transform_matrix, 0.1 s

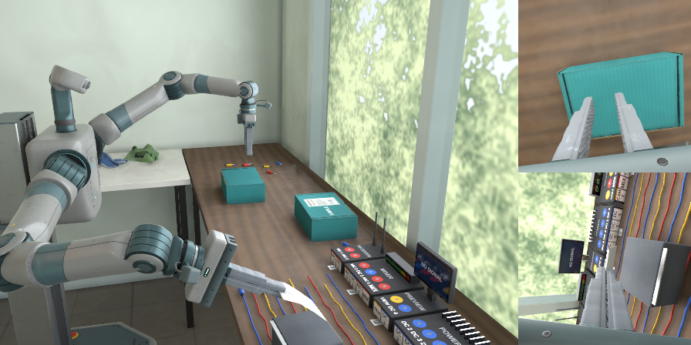R 578 -838 182, 90 0 -44, -44 -4 -90, 0. L 718 236 179, 0 0 -100, -4 -100 0, 30. Base. Camera 395 -1569 655, 19 94 -30, 98 -20 -1
right matrix: 0.018 -0.437 0.900 0.578 -0.999 -0.044 -0.002 -0.838 0.041 -0.899 -0.437 0.182; gripper: 0.000
left matrix: 0.999 -0.036 -0.001 0.718 -0.036 -0.999 0.004 0.236 -0.001 -0.004 -1.000 0.179; gripper: 0.030
base: 0.000 0.000 0.000

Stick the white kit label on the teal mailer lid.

right matrix: 0.027 -0.437 0.899 0.601 -0.999 -0.048 0.007 -0.773 0.040 -0.898 -0.438 0.188
left matrix: 0.999 -0.036 -0.002 0.718 -0.036 -0.999 0.004 0.236 -0.002 -0.004 -1.000 0.179
